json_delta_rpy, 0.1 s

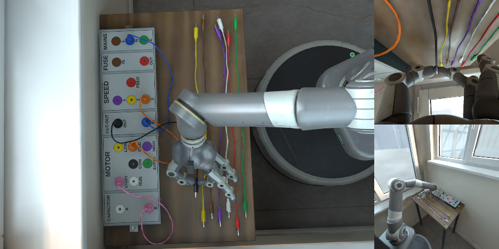R 610 24 54, 22 58 -78, -85 51 14, 5, tips 0 -16 158, 30 102 173, 0 13 161, -30 101 173. Base. Camera 614 12 1373, -4 -11 -99, -90 43 -1

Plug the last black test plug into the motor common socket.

{"arm": {"grip": 0.00}}
